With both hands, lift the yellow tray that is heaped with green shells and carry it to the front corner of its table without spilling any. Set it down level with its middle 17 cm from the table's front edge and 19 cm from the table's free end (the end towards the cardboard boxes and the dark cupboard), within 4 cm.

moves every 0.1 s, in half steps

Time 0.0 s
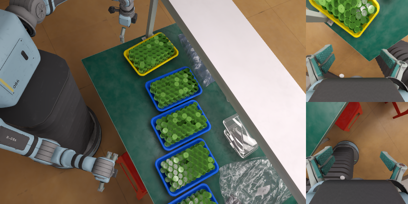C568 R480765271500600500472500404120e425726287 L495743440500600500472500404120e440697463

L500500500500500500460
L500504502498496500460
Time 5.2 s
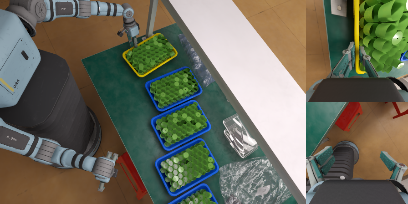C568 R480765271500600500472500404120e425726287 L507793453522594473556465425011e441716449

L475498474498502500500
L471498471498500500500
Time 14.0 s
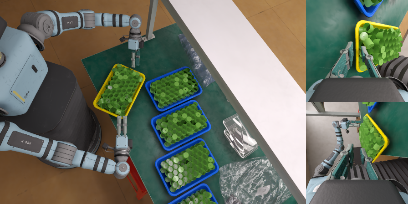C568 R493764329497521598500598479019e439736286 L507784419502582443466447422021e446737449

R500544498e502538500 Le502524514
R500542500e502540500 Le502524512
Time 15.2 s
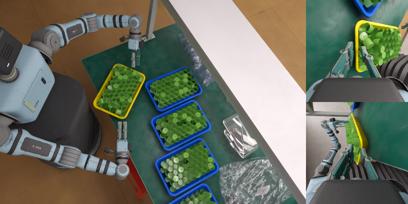C568 R493788328497521598500598479019e438762286 L507784419502582443466447422021e447751456

R500518500e500518500 L500502500
R498514500e500514500
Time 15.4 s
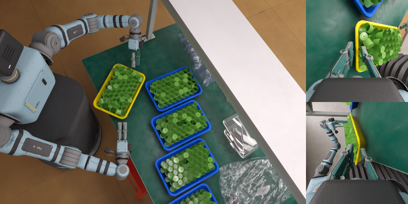C568 R494790328497521598500598479019e438764286 L507784419502582443466447422021e448752457

R498510500e500508500
Re500504500
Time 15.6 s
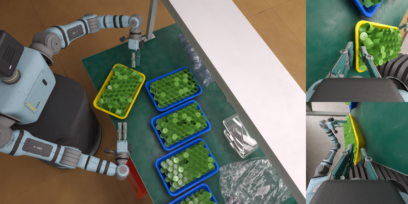C568 R493791328497521598500598479019e438764286 L507784419502582443466447422021e448753457

hold
R500502500
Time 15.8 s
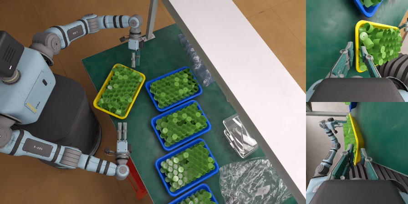C568 R493791328497521598500598479019e438765286 L507784419502582443466447423021e448753457

hold
hold
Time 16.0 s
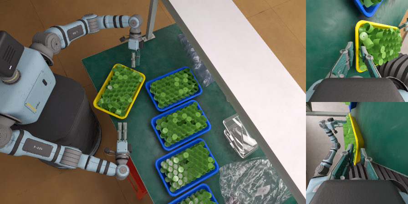C568 R493791328497521598500598479019e439764286 L507784419502582443466447423021e448753457

R497504509 L499508494
R497506519 L498516488
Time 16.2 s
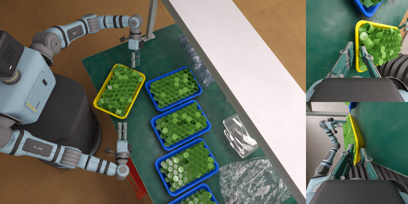C568 R493791329497521598500598479019e438765287 L507785419502582443466447423021e448753457

R498508525 L500522486
R499508527 L500522486
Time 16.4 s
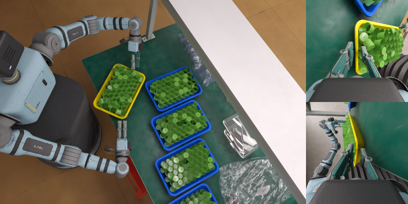C568 R493792331497521598501598479019e438766288 L507787418502582443466447423021e448755456

R498506525 L500520486
R500506522 L500516488
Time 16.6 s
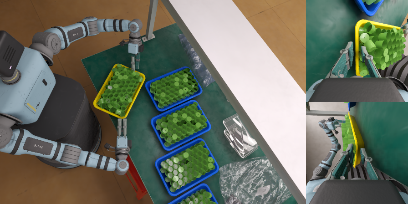C568 R493793335497521598500598479019e437767290 L507790416502582443466447423021e448756455

R499504518 L500514490
R499504516 L500514490
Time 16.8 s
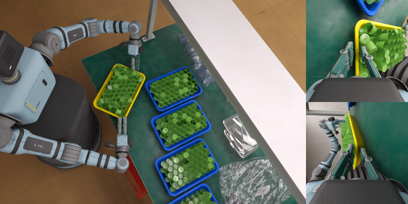C568 R493793337497521598500598479019e437767291 L507791415502582443466447423021e448758454

R499502508
hold
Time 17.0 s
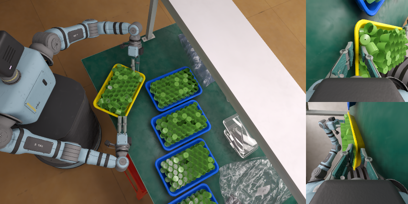C568 R493794338497521598500598479019e437768292 L507792414502582443466447423021e448758453

hold
R500500500500500500481 L500500500502500502479
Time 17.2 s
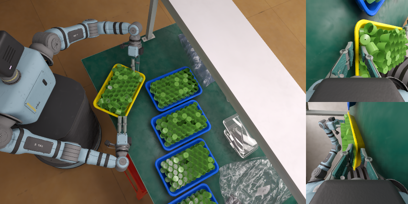C568 R493793338497521598500598479019e437768292 L507792414502582443466447423021e448758453

hold
L500500500500500500500
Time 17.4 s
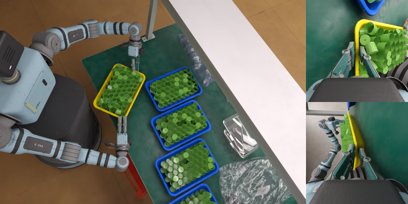C568 R493794338497521598500598479009e437768292 L507792414501583444466447422012e448759453

hold
hold
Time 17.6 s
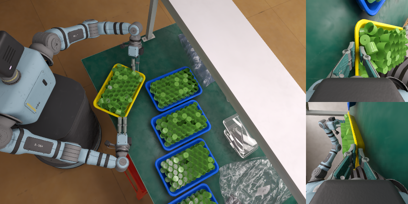C568 R493793338497521598500598479006e437768292 L507792414501582443467447422011e448758453

R498500502
hold
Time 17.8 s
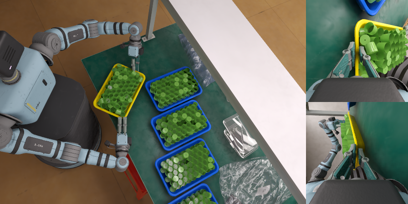C568 R493793338497521598501598479005e437768292 L507792414501582443467447422011e448758453

R498500502500500500500
hold
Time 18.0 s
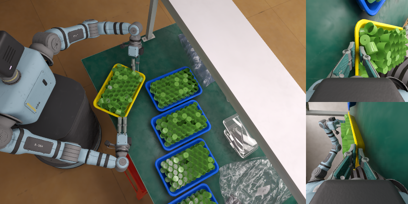C568 R493793338497520598501598480005e437768292 L507792414501582443467447422011e448758453

hold
hold
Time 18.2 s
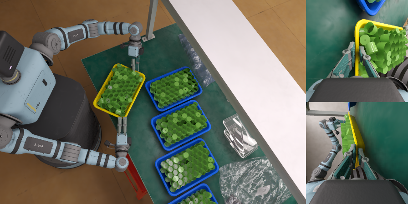C568 R493793338498520598501598480005e437768292 L507792414501582443467447422011e448758453

R498498502 L500498498
R500494502 L500494498
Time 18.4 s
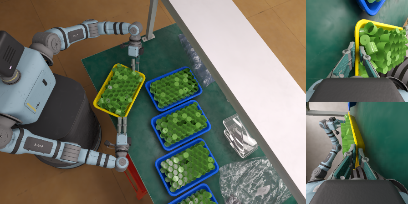C568 R493793338498520598501598480005e437768292 L507792414501582443467447422011e448758453

R500488502 L500488498
R498482502 L498482498
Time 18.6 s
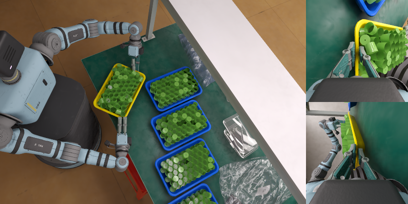C568 R493793338498521598501598479005e437768292 L507791414501582443466447422011e448758453

R498474502 L498474498
R498468502 L500468498
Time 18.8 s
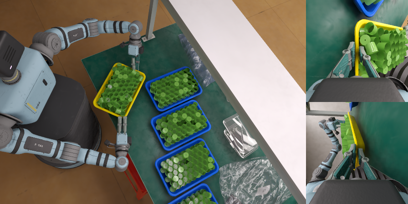C568 R493790338498521598501598479005e436769293 L507789414502582443466447422011e448757454

R498464502 L500462498
R498460502 L498458498
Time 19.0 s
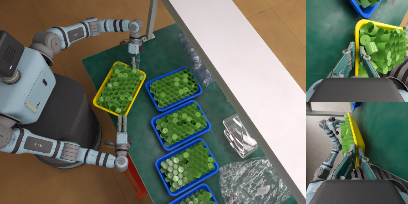C568 R493787338498521598501598479005e435770293 L507785414501582443466447422011e449756454

R498460502 L498460498
R496466503 L498466498
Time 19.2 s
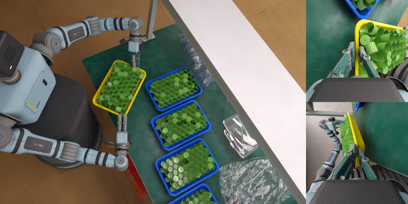C568 R493783338498521598501598479005e435770293 L507782414502582443467447422011e450754455

R498472502 L500472498
R498478502 L500478498
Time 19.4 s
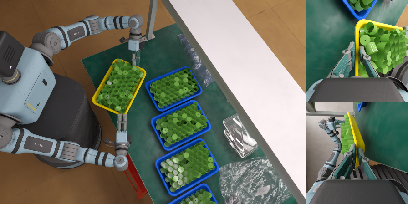C568 R493780338498521598501598479005e435770293 L507778414501582443466447422011e451753455

R498484502 L500484498
R498490502 L498490498
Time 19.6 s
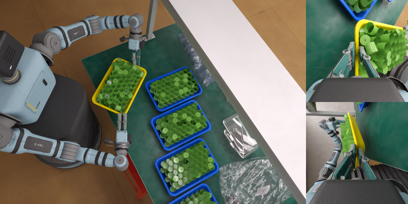C568 R493778338498521598501598479005e435770294 L507777414501582443466447422011e451752455

hold
hold
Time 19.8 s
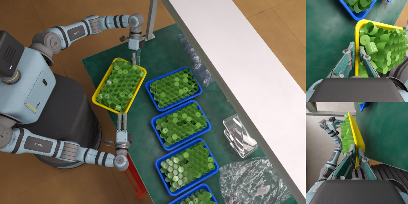C568 R493778338498520598501598480005e435770293 L507776414502582443466447422011e451752455

hold
hold
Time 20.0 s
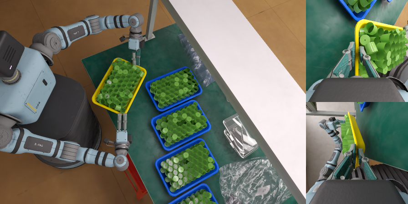C568 R493778338498520598501598480005e435770293 L507776414502582443466447422011e451752455

hold
R499496504 L496496501
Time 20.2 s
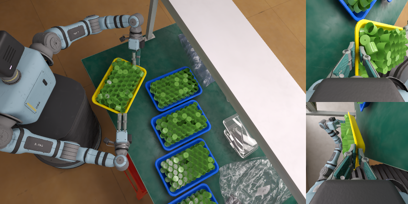C568 R493778338498520598501598480005e435770293 L507776414502582443466447422011e451752455

R499498506 L496498503500500502500
R498502511 L495502509
